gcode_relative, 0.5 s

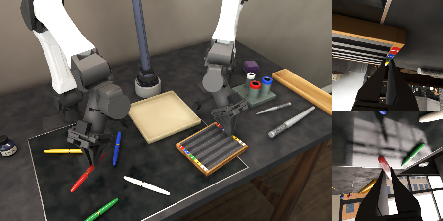R 357 -261 73, 43 -45 -79, 73 68 0, 11. L 342 164 25, 65 19 -74, -28 96 1, 9. Camera 876 -250 645, -72 27 -64, 35 94 -1

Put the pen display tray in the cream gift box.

T1 G91 G1 X0.0 Y0.0 Z0.0 A0.0 B0.0 C0.0 S1.4
T2 G91 G1 X-9.2 Y-2.7 Z30.9 A0.7 B1.6 C-0.6 S0.0
